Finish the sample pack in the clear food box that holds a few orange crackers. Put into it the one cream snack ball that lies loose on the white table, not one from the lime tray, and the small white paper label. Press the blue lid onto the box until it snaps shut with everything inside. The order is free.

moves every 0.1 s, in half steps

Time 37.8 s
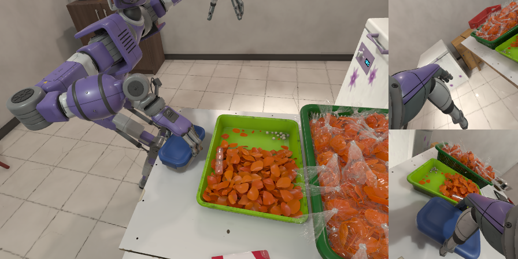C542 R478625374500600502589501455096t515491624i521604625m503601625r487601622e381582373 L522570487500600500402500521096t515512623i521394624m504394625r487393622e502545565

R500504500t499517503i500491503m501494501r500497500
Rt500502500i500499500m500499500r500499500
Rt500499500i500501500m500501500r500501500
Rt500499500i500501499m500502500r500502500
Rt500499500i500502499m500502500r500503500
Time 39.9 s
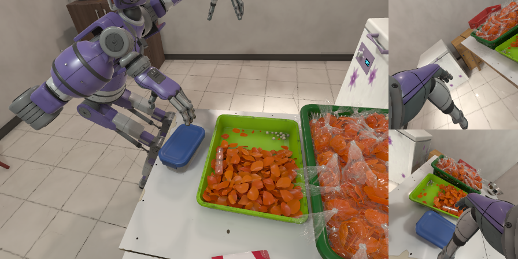C542 R473596376499600502589501455096t515481619i521613620m503613621r487613618e386580371 L522570487500600500402500521096t515512623i521394624m504394625r487393622e502545565

R500500500
hold
hold
hold
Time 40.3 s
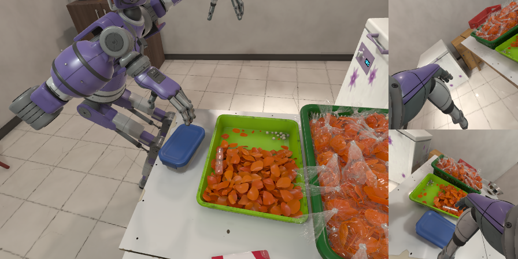C542 R473596376499600502589502455096t515481619i521613620m503613621r487613618e386580371 L522570487500600500402500521096t515512623i521394624m504394625r487393622e502545565

hold
hold
hold
hold
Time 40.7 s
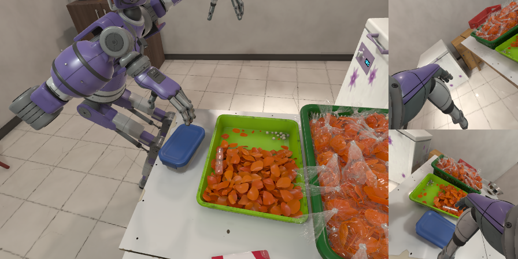C542 R473596376499600502589502455096t515481619i521613620m503613621r487613618e386580371 L522570487500600500402500521096t515512623i521394624m504394625r487393622e502545565

done
